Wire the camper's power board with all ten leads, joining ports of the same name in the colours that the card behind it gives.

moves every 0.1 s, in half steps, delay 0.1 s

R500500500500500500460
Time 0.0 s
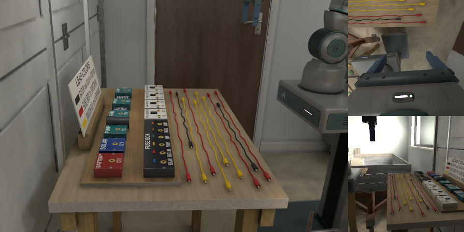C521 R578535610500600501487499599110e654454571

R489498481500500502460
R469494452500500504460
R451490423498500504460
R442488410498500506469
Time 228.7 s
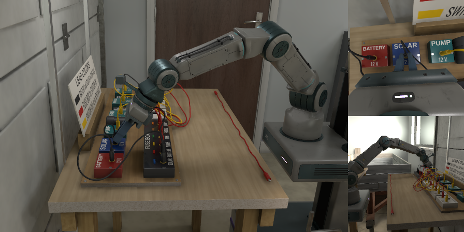C521 R461605480443582496493500600011e574538514

R502498502500500500511
hold
hold
R500500500
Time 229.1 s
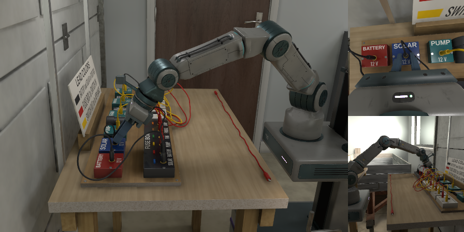C521 R461604480443582496493500600022e574538514

hold
hold
R520472501
R542446501500502498500
R556434498491510491500
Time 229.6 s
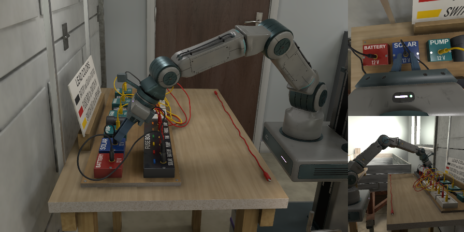C521 R463601480443582496493500600022e575537514

R554446497485518481500
R552452497480522475500
R554452495478522475500
R558458492478522475500
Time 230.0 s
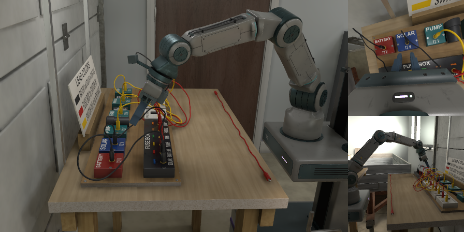C521 R475590480453588493506512599022e582528518

R562464492478522475500
R565472490478522473500
R567478490478522473500
R569488487480522475500e529476512
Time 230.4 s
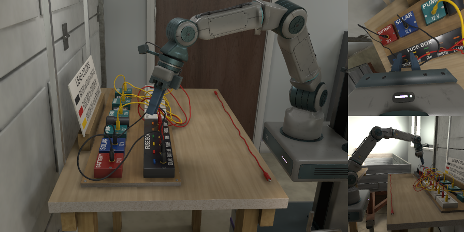C521 R488583478468593484525524594022e586523522

R571492487480522475500
R573496485480522475500
R571500487478524475500
R571504487478522475500
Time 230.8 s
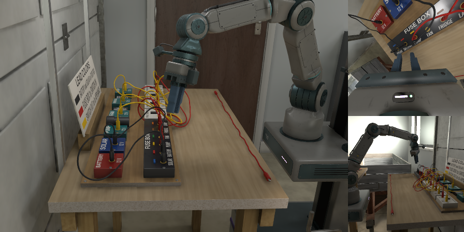C521 R503581475481595474545532584022e592517526

R571504487480522475500
R571504487480522475500
R571504485478522475500
R569506485478522475500
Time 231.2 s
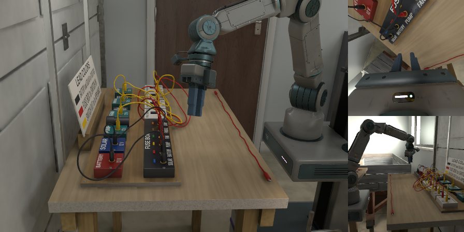C521 R518582472492592462563534570022e599512531

R569506487480522475500
R571508487480522475500
R569512487478522475500
R567518488478522475500
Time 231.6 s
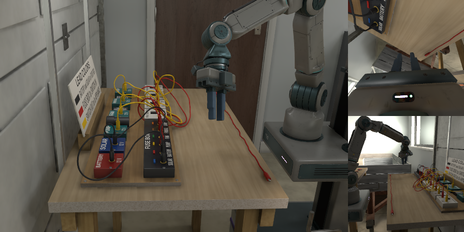C521 R533584469501586449579531553022e605508538

R565524488480522477500
R565528488480522477500
R561532490478522475500
R557538490478522475500
